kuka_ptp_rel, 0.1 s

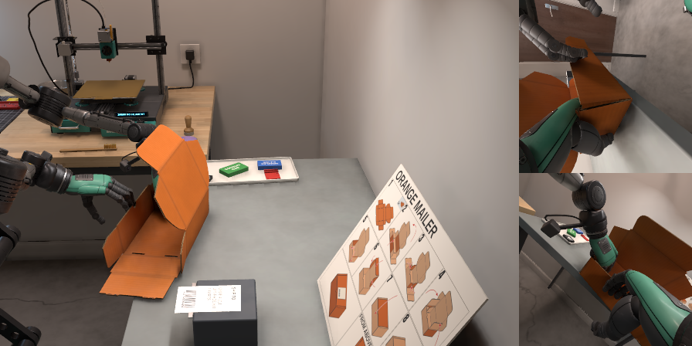R joints 76 25 -114 121 0 -82 106, 395 38 905, 36 8 -93, 90 21 37, 56, tips 15 11 124, 21 82 125, 4 83 125, -12 82 121, -27 84 109. L joints 35 39 -47 91 69 -41 -89, 563 111 881, 71 -2 -70, 13 99 10, 6, tips 15 -38 124, 21 -58 124, 4 -59 124, -12 -57 121, -27 -60 109. Torso joints 328. Base. Camera 691 -1223 1571, 4 91 -41, 100 -4 -1

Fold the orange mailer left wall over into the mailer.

R: PTP_REL {A1 0.07, A2 0.19, A3 0.07, A4 -0.17, A5 0.05, A6 0.38, A7 -0.10}
R: GRIP(56.1)
L: GRIP(0.0)
L: SET_thumb({thumb_x 0.2, thumb_y 1.2, thumb_z 0.3})
L: SET_middle({middle_x -0.1, middle_y -1.7, middle_z 0.7})
